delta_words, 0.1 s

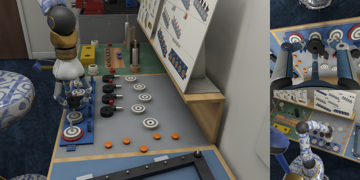R -193 399 637, 0 100 -1, 50 1 86, 40, tips 0 -27 146, 25 14 146, -24 14 146. Base. Camera 479, 1 49 87, 100 -1 0

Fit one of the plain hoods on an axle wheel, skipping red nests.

R left 1 down 12 tipaway 0 close 15t500516494i479490491m519488491
